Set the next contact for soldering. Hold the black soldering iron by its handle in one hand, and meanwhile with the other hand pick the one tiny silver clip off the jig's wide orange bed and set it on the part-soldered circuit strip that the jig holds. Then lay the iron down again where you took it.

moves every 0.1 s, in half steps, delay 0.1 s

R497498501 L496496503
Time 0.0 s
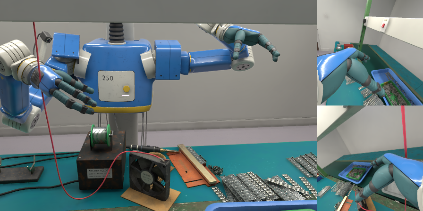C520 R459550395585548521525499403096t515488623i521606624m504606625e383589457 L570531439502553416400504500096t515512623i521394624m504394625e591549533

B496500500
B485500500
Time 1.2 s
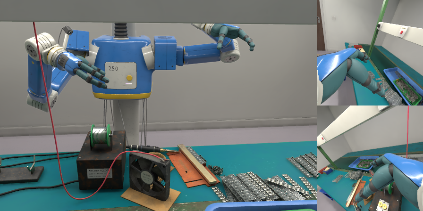C520 R458549443585548521525499403096t515488623i521606624m504606625e381589503 L569531487502553415400503500096t515512623i521394624m504394625e590549579

hold
hold
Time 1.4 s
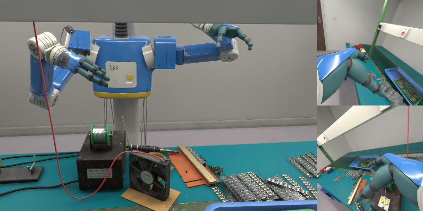C520 R458549446585548521524499403096t515488623i521606624m504606625e381589508 L568531490502553415400503500096t515512623i521394624m504394625e589549583

B500500500
hold
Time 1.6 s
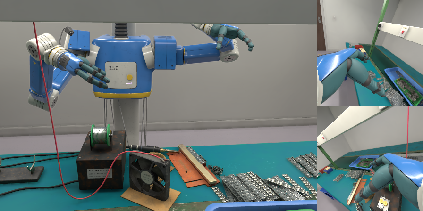C520 R458551444585548521524500403096t515488623i521606624m504606625e381589507 L569532488502554416400503500096t515512623i521394624m504394625e589548583

hold
Li499500500m500508500
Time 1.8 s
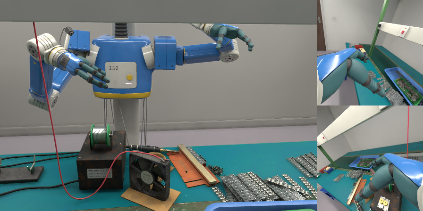C520 R458550445585548521525499403096t515488623i521606624m504606625e381589508 L569531489502554416400503500096t515512623i521394624m504394625e589549583

Li497500500m500530494
Li495500500m501553474
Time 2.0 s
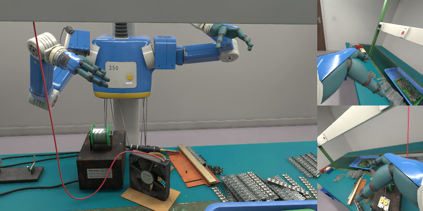C520 R458550445585548521525499403096t515488623i521606624m504606625e381589508 L569531489502554416400503500096t515512623i520394624m504406625e589549583

Li495500500m502551453
Lm501529457
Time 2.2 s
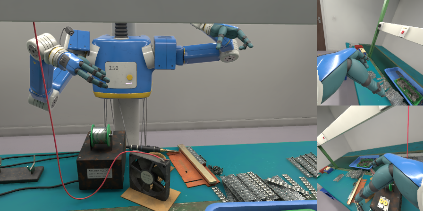C520 R458550445585548521525499403096t515488623i521606624m504606625e381589508 L569532489502554416400503500080t515512623i517395624m505439609e589549583

Lm501509476
Lm501501492
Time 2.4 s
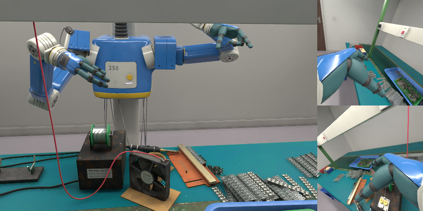C520 R458550445585548521525499403096t515488623i521606624m504606625e381589508 L568531489502554416400503500072t515512623i515395624m506456578e589549583

hold
Lm500500499
hold
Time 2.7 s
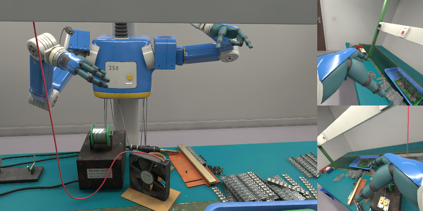C520 R458550445585548521525499403096t515488623i521606624m504606625e381589508 L569531489502554416400503500072t515512623i515395624m506456574e589549583

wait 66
Le502510492
Le502518486
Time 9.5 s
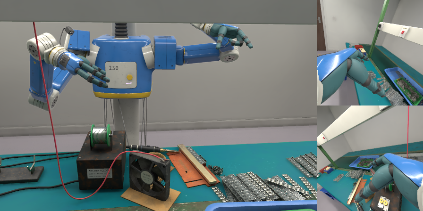C520 R458550445585548521525499403096t515488623i521606624m504606625e381589508 L569531489502554416400503500072t515512623i515395624m506456574e589549583

Le500520480
R500500504t500511501i500489501m500488500 L498500499501502498500t500489501i500516500
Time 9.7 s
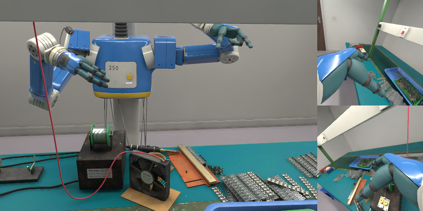C520 R458550445585548521525499403096t515488623i521606624m504606625e381589508 L568531489502554416400503500072t515512623i515395624m506456574e590550582

R504502506499502502500 L497504496504506495500i500517498
R509506513498506504500t500514501i500487500m500488500 L493514490508512493500t500487501i500515495
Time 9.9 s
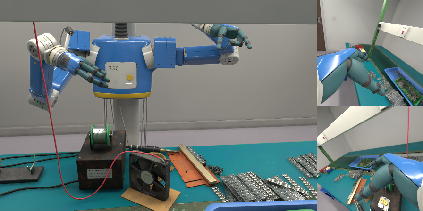C520 R458550445585548521524499403090t515494624i521599626m504600625e381589508 L568532489501554416400504501061t515506624i515405625m506456574e590552580

R517514519497508505500t500512500i500489500m500488500 L488524483513520486500t500490496i501514483
R526522525497510507500t500512500i500488500m500488500 L484538473517526483500t500489490i501512486e500504509
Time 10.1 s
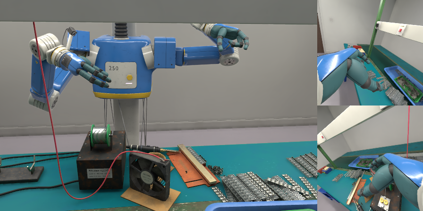C520 R459551446585550519522499403076t515501625i521591625m504593625e381589508 L568534487499557418400507505049t515499624i515414620m506456574e590553580

R535530530498514510500t500511500i500488500m500488500 L481548465520528481500t500487483i501509490
R541536535497516512500t500511500i500490500m500489500 L479560459520530481500t501490486i501509498
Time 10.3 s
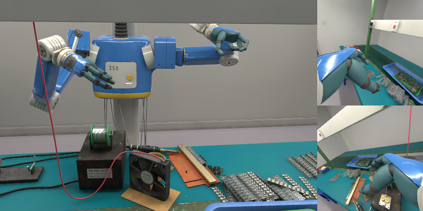C520 R462554448584552515519499402060t515509625i521584625m504585625e381591509 L566538485496562421402512515036t516491618i516424609m506456574e590554581

R545540541497518512500t500507500i500496500m500498500 L477564456520530481500t501489491i501512499e500502496
R548542543495518511500t500501500i500497500m500496500 L476566453520530481500t501490497i501505500e500498491
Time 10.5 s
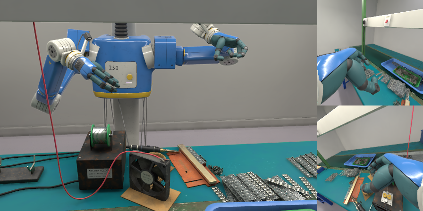C520 R466558451582556510513498401047t515515625i521577625m504578625e382593510 L564544481492567426405517525026t516484608i517429608m506456574e590553582

R550544543497520512500t500500499m500499500 L474564452520530481500t501488499i501505500e499484488
R549546541496518514500t501511498i500491499m500494499 L474564452520530481500e498468490
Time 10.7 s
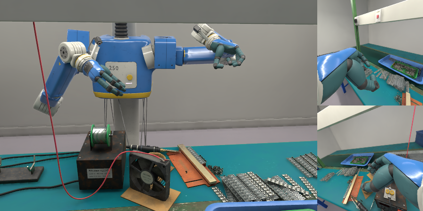C520 R471563455581559504507497400046t515516625i521577625m504578625e383596511 L562551476490573432409521536018t517477607i517433608m506456574e590553581

R546546539496518514500t500502500i500499500m500498500 L474564452520530481500t501497500i500501500e494446489
R542548537496518514500t500507499i500495499m500496499 L474566452520530481500t500502499i501506498m500500499e491436482
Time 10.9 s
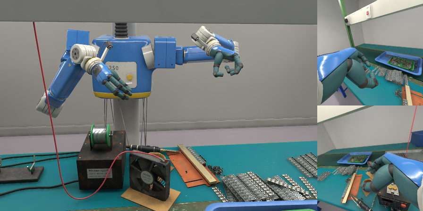C520 R475567458578562498501496400037t516521624i521572625m504575625e385598512 L560558471488578438414523546011t517471607i518435608m506456574e589550580

R539550534496520514500t499496501i500504500m500501500 L477566454519530483500t500501500i500501500m500501500
R537552530496518514500 L477564454519530483500i500501500m500501500
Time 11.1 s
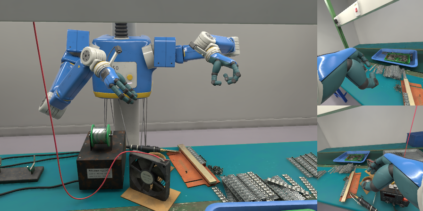C520 R480574462574567491493494400035t515522624i521572625m504573625e389601513 L557567466488584447423525558011t517473606i518438607m506456574e588542577

R536554526496518514500 L476566453519530483500t500493498i500505498m500500498
R534556522496518514500 L473568450520530481500t500497500i499499500m500499500
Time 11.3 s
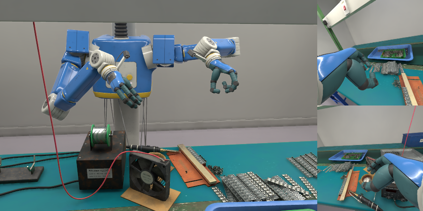C520 R483578464571569487489493401040t515519624i521575625m504575625e390602514 L555571463487587452428525565010t517472606i518437608m506457574e588544575

R528556520496518514500 L473568450520530481500
R521558516495518511500 L470566451520530481500
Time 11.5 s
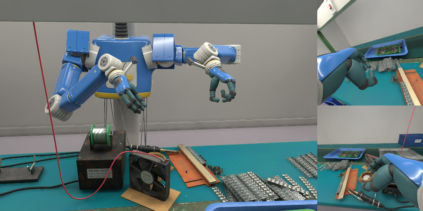C520 R486583466567572482483491402042t515519624i521575625m504575625e393604515 L553579458489591459437525573006t517469606i518439607m506456573e588551568

R516558512495518511500e514508507 L469566452520530481500m500500501
R514558509497516512500e504496497 L469566452520530481500
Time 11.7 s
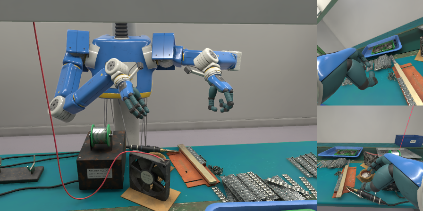C520 R488589467563574477478489403042t515518624i521575625m504575625e396605516 L551585453490594467446523581008t517469606i518437608m506456574e587557562

R510556502498514510500e499492493 L467566452518530480500
R505554498498510508500e499502502 L466564451518530480500
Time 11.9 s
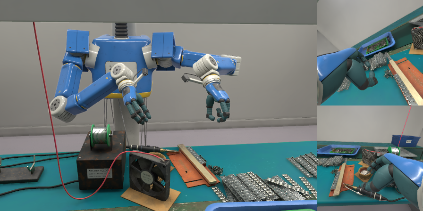C520 R489595467559576473473486405042t515518624i521575625m504575625e396605516 L548592449494596474456521587008t517469606i518436608m506456574e585562556

R502554496498508504500e498512510 L463562452517530482500
R499548497499504502500 L462554454516524485500
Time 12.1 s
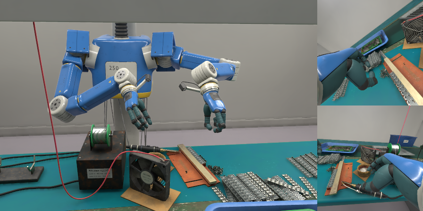C520 R490601467556577470470485406042t515518624i521575625m504575625e396605516 L545599444498598481466517592008t517469606i518436608m506456574e582566550

R497542496 L461548460512518488500
R499534497 L465538466508510493500
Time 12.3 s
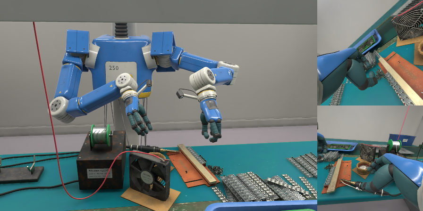C520 R490606466556577469469485406042t515518624i521575625m504575625e396607517 L542604440501599486474514596008t517469606i518436608m506456574e579569544

R499528497 L471530473
R498520499 L478522481
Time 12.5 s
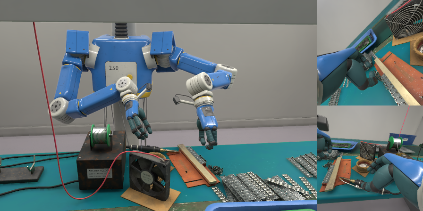C520 R490609466556577469469485406042t515518624i521575625m504575625e395608519 L538608437503599489478512597008t517469606i518436608m506456574e575571539

R497512501 L484514488498500499500
R499506502 L489506495
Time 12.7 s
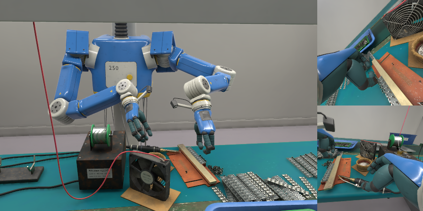C520 R490611465556577469469485406042t515518624i521575625m504575625e395609519 L537611435503599489478512597008t517469606i518436608m506456574e573573537

hold
hold
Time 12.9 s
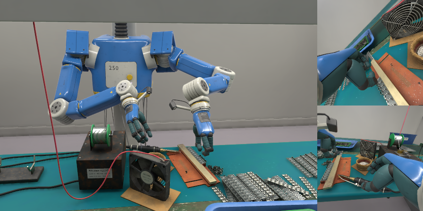C520 R490612465556577469469485406042t515518624i521575625m504575625e394610520 L536611434503599488478512597008t517469606i518436608m506456574e572574536

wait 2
R497496501
R496494503 L498494504
L498492504
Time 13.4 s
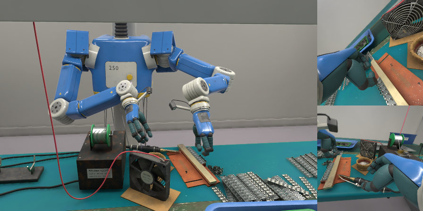C520 R490612465556577469469485406042t515518624i521575625m504575625e395610520 L536611434503599488478512597008t517469606i518436608m506456574e572574536

R496494503
hold
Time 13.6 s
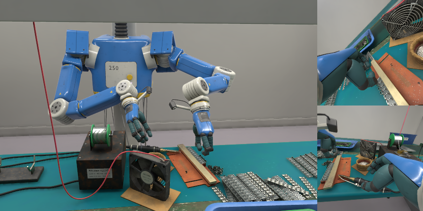C520 R490611465556577469469485406042t515518624i521575625m504575625e394610520 L536611434503599488478512597008t517469606i518436608m506456574e573574536

hold
R495504502
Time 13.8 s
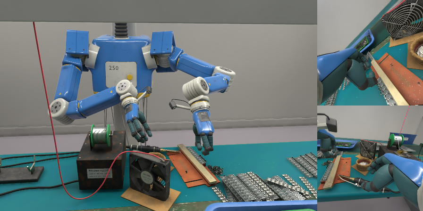C520 R490611465556577469469485406042t515518624i521575625m504575625e394610520 L536611434503599488478512597008t517469606i518436608m506456574e573574536

R491512500
R487524499500502500500
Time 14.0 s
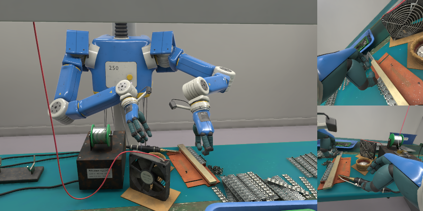C520 R490612465556577469469485406042t515518624i521575625m504575625e394610520 L536611434503599488478512597008t517469606i518436608m506456574e573574536

R484532497t500506500i500496500m500496500
R487534499500502500500e487510509
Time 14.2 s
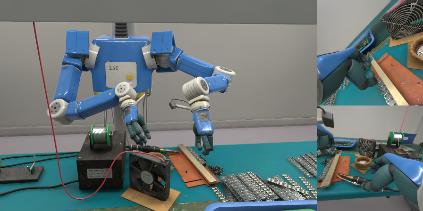C520 R488615465555577469469485406041t515519624i521575625m504575625e393611521 L536611434503599488478512597008t517469606i518436608m506456574e573574536

R491530500500502500500i500496500m500496500e490506507
R497520501i500500501m500500501
